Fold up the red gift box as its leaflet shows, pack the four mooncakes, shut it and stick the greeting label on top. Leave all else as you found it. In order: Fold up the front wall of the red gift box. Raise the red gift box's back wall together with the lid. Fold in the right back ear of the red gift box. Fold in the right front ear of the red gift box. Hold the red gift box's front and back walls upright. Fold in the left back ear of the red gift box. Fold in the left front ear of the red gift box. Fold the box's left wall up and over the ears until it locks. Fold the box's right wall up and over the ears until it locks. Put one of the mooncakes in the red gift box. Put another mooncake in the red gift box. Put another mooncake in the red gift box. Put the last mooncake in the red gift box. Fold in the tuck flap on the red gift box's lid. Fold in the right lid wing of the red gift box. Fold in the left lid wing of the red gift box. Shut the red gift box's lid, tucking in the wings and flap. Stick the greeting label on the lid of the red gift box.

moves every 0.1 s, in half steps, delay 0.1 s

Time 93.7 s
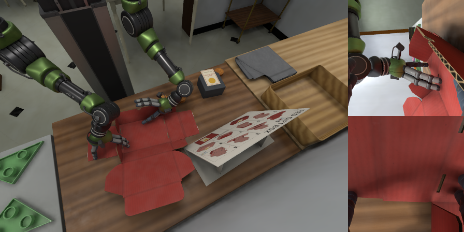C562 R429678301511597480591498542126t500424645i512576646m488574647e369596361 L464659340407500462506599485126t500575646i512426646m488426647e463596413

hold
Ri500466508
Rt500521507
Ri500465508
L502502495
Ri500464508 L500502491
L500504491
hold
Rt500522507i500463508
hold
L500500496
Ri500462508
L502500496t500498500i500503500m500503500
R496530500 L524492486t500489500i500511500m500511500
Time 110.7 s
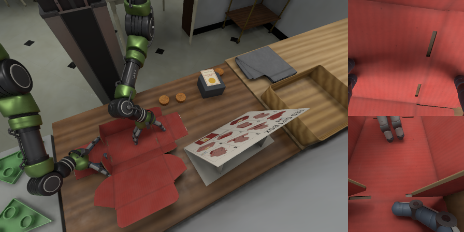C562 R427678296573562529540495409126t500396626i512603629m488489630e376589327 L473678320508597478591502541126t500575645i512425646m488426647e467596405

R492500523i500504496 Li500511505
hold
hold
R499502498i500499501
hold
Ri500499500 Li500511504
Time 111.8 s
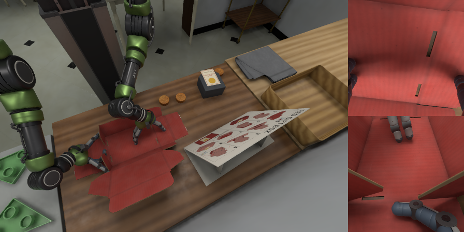C562 R426678300573562529540495409126t500396626i512607625m488489630e375591333 L472678320508597478591502541126t500576645i512425647m488426647e467596405

R503502501503506494500i500499501
R504506502504508491500i500497503
R505510504504508491500
R504514502
Ri500497503
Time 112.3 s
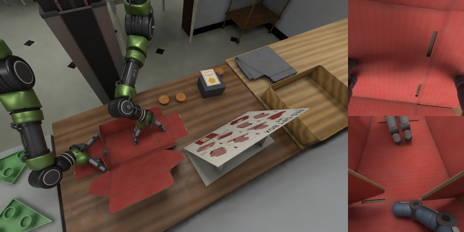C562 R426679300577558527537495407126t500396626i512605627m488489629e374591333 L472678320508597478591502541126t500576645i512425646m488426647e467596405

Ri500498502
Rm500501503
Rm500502504 Lt500476507
Ri500500499m500502505 Li500513504
Rm500503506
Rt500514512i500499501
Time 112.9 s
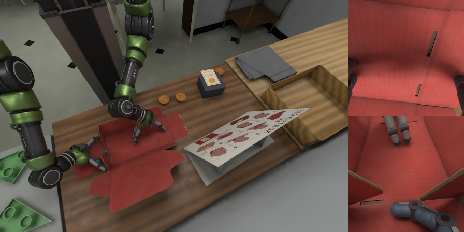C562 R427679300577557527536495407126t500396626i512604628m488488629e374591332 L472678320508597478591502541126t500576645i512425646m488426647e467596405

Rt500518514i500488509m500505506
Rt500521514i500481513m500506506 Li500513505
Rt500522513i500481513m500506506
Rt500527514i500480512m500505505
Rt500530513i500480511m500504503 Li500514505
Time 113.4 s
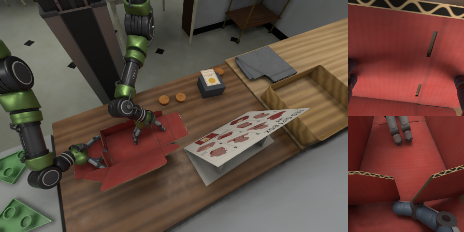C562 R426678301577557528537496407114t500411638i512592636m488491631e374591332 L472678320508597477591502541126t500576645i512426646m488426647e467596405

Rt500530512i500480510m500501500 Lt500475507
Rt500530512i500481509m500498498
Rt500528511i500482508m500493495
hold
Rt500499499m500497498
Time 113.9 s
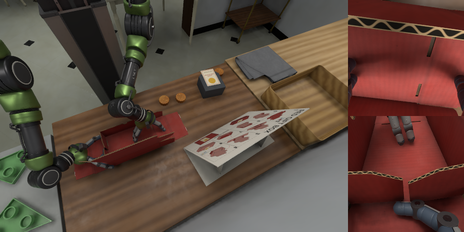C562 R425678301577557529537497407106t500416641i512586640m488490630e374591332 L472678320508597477591502541126t500576645i512426647m488426647e467596405

Rt500498499m500501501
Rt500499500
Rt500505504
Rt500511507m500505504 Lt500475507
Rt500515509m500507506 L496518500
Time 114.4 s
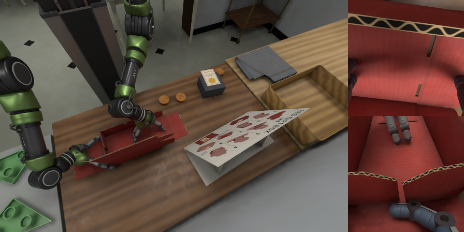C562 R426679300577557527536495407109t500408637i512581643m488487628e374591332 L472678320508597478591502541126t500575645i512426646m488426647e467596405

R505508502 L496488500
L502458503499500503500t500475507
Rm500502503 L515436510493502508500
Rm500504504 L536428523488504519500t500498501i500498499
Rm500505505 L557436539479506528500t500517496i500490497
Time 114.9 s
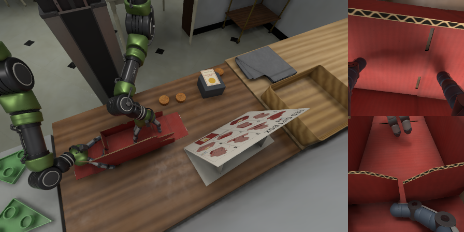C562 R426679300577557528537496407108t500410638i512581643m488488628e374591333 L473672320506597477591504541103t500552652i512438651m488426647e467596407

Rm500507507 L572448551474508535500t500521494i500489496
Rm500508508 L580454556472510539500t500516494
Rm500510509 L581458553470510540500
L577460546470510540500
L568468535469508538500
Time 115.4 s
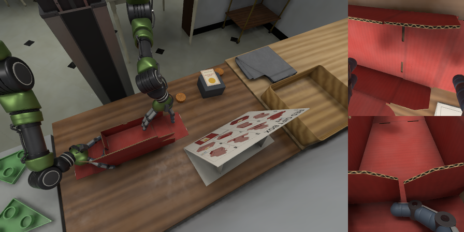C562 R426679300577557528537496407108t500410638i512582642m488488629e374591332 L486662329480590462589533532126t500574646i512427647m488426647e464594427

R504508502497502499500 L560476521469508538500t500501500
L552484510469508538500
L546490499469510538500
L542494492469510538500
L539498487470510540500
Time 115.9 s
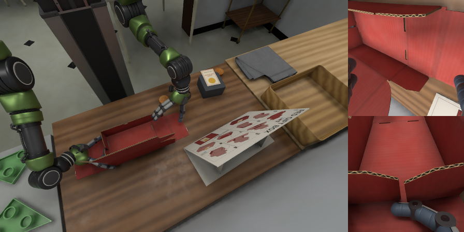C562 R426679300577558527536496407108t500411638i512582642m488488629e374591333 L496657332455572447577561517126t500575645i512426647m488426647e454593426

L536498482470510540500
L534500479470510540500
L531502473470510540500
L529504470470510540500
L525506463469510538500
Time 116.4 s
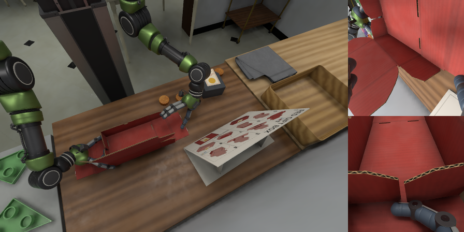C562 R426679300577558527536496407108t500411638i512582642m488488629e374591333 L502657328435545439558582498126t500575645i512426647m488426647e461596414

L522508453467508539500
L518512442467508539500
L514516432466506538500
L508514438472504532500
L504510459
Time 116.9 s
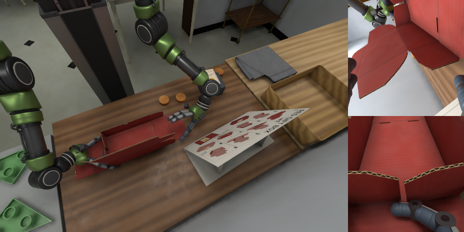C562 R426679300577558527536496407108t500411638i512582642m488488629e374591333 L506658317423511437533591475126t500575645i512426647m488426647e478595401

hold
hold
hold
hold
hold
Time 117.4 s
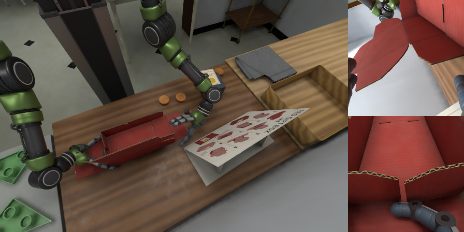C562 R426679300577558527536496407108t500411638i512582642m488488629e374591333 L506659314423503437528591470126t500575645i512426647m488426647e486593396

hold
hold
L498498504
hold
hold
L499500503
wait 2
L468500500500502500500
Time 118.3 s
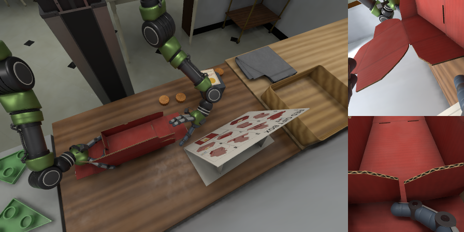C562 R426679300577558527536496407108t500411638i512582642m488488629e374591333 L506659314423503437528591471126t500575645i512426647m488426647e486593396

L437500503501502502500
L422498521508502507500
L428496539518502515500
L433494547527502524500
L429496540531502531500
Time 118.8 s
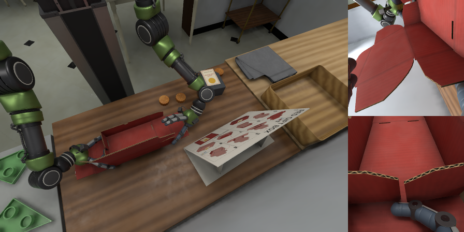C562 R426679300577558527536496407108t500411638i512582642m488488629e374591333 L497658316422503438525593474126t500576645i512426647m488426647e478595401

L418500517531502531500
L408506492526500526500
L410512463518500520500t500499500
L422516443512500514500
L442514430
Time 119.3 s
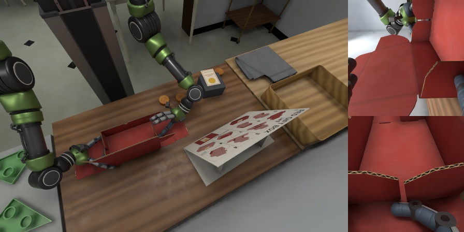C562 R426679300577558527536496407108t500411638i512582642m488488629e374591333 L481659319421501438508599492126t500576645i512426647m488426647e471596406

L463510427
L478506446t500499501
hold
L496500489
Lt500501500
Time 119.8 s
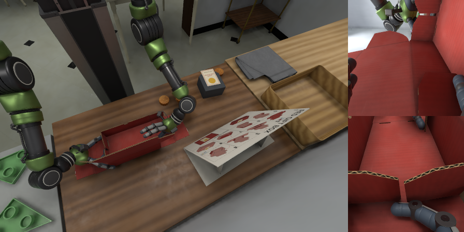C562 R426679300577558527536496407108t500411639i512582642m488488629e374591333 L473661307421500439504600495126t500574646i512426647m488426647e474595400

hold
Lt500501499
hold
Lt500501499
hold
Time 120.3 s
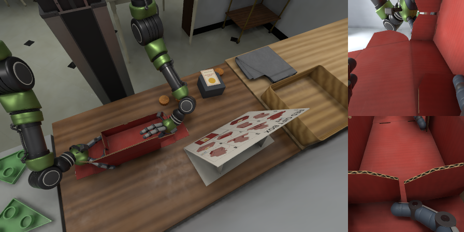C562 R426679300577558527536496407108t500411639i512582642m488488629e374591333 L473661306421500438504600495126t500574646i512426647m488426647e474595400

hold
Lt500501500
hold
Lt500502500
Lt500502499
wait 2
L500500491
L500500484500502500500
L502500483
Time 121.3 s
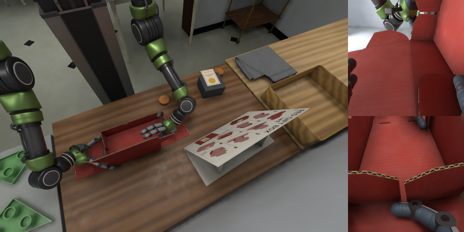C562 R426679300577558527536496407108t500411639i512582642m488488629e374591333 L473661306421500438504600495126t500575646i512426647m488426647e474595399

Lt500502499
hold
Rm500501500
Lt500503499
Rm500502501
Rm500502502
Rm500502503
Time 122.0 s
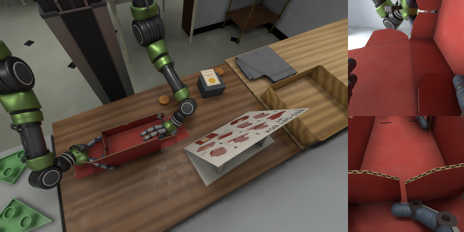C562 R426679300578557527535496406108t500412639i512583642m488489629e374591333 L473661304421500439504600496126t500574646i512426647m488426647e475595397

Rm500502504 Lt500504498
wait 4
L500500504t500504498
L508496535
L520494567
L532490585497500499500
L542488582496500498500t500503499
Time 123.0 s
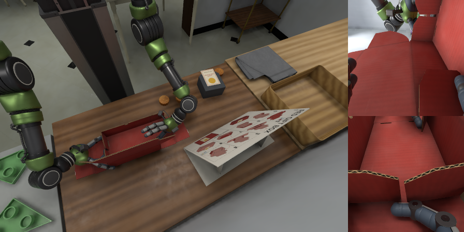C562 R426679300577557527535496407107t500411639i512583642m488488629e374591333 L475660310421500439504600495126t500576645i512426647m488426647e474595400

L547488563494500494500
L550490548491500492500t500498501
L550490540491502492500t500497502
L550490548491504492500
L549490571496510493500t500498501
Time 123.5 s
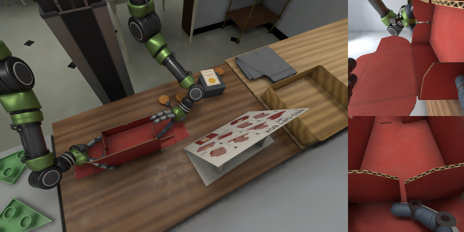C562 R426679300577557527535496407107t500411639i512583642m488488629e374591333 L484658321421501439508599491126t500577645i512426647m488426647e471596405

L545490596500514496500
L539490618502520496500
L529492628502524499500
L512494631502528499500
L490496625500530500500
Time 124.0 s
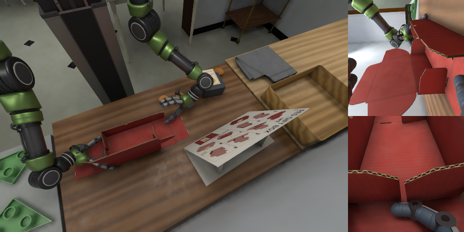C562 R426679300577557527535496407107t500411639i512583642m488488629e374591333 L492657341415503448511599489126t500575646i512426647m488426647e471596407

L458498593497526499500
L433502552497520499500
L441504497498514501500
L466506452
L492506422
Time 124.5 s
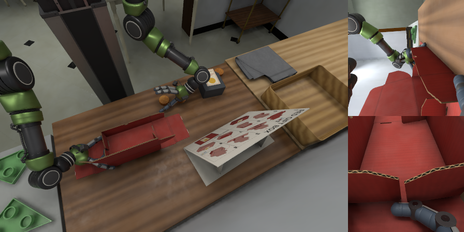C562 R426679300577557527535496407107t500412639i512583642m488489629e374591333 L484657354408503460509599487126t500575646i512426647m488426647e465596410

L504506406
L493506403499500503500
L472506406498500504500
L444510421
L424512442498498504500
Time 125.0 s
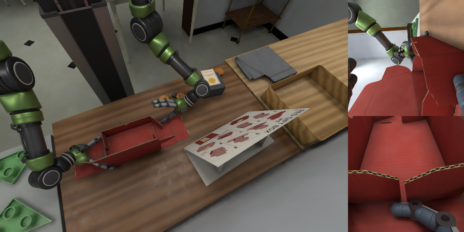C562 R426679300577557527535496407107t500411639i512583642m488488629e374591333 L482658336407501462507599486126t500575646i512426647m488426647e473596405

L410514471
L407514498t500500499
L415512521
L429508533
L454504528
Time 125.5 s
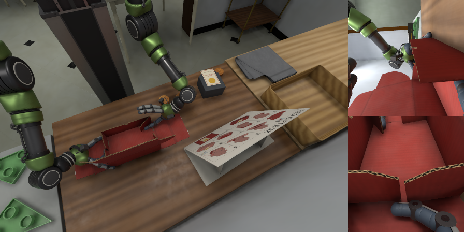C562 R426679300577557527535496407107t500411639i512583642m488488629e374591333 L466661332408500461506599486126t500575645i512426647m488426647e468596408

hold
L491500508
Lt500500501
hold
hold
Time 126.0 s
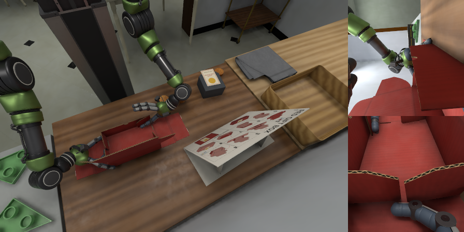C562 R426679300577557528536496407107t500411639i512583642m488488629e374591333 L462661335408500461507599485126t500575645i512426647m488426647e464596413

hold
hold
Lt500501500
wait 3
Lt500501499
hold
hold
L526498485t500492500i500508500m500509500
L555494471t500488500i500512500m500512500
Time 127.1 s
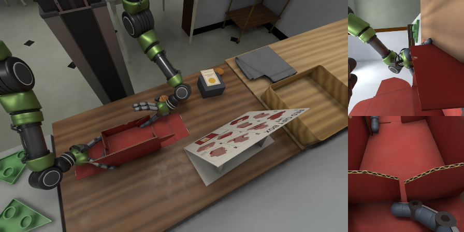C562 R426679300577557528536496407107t500411639i512583642m488488629e374591333 L462661335408500461507599485126t500575646i512427647m488426647e464596413

L578490467t500488500i500511500m500511500
L584488478t500494500i500502500m500502500
L574488497t500492501i500506501m500506501
Rm500501501 L564488512502502499500t500481502i500515502m500516502
Rm500502501 L557490520502500496500t500469500i500525501m500525501
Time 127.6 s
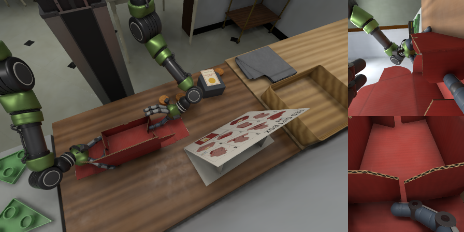C562 R426679300577557528536496407107t500411639i512582642m488488629e374591333 L476659331408500461506599485101t500559646i512441648m488441648e472596405

Rm500502502 L557490523506500494500t500504499i500498499m500498499
Rm500503502 L575490515515500489500i500490498m500490498
Rm500503503 L598492507524498482500t500517498
Rm500504504 L615494499531498478500
L619498499534498474500
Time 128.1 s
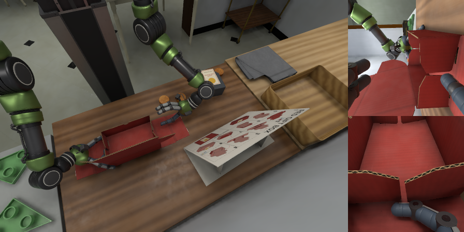C562 R426679300577557528536496407108t500411639i512583642m488489629e374591333 L490658334408509461512599494097t500557646i512443647m488444647e476595402

L610506504531498473500
L601518512525498472500
L587530520520500470500
L576536524515500471500
L550528520511500478500
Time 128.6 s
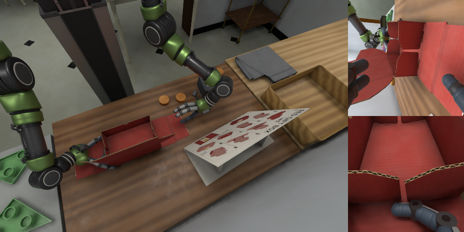C562 R426679300577557528536496407108t500411639i512583642m488489629e374591333 L511661336413532463530595512099t500558645i512443647m488443647e486593397

L529516511506500485500
L510506506
hold
hold
L498500501
L497502499
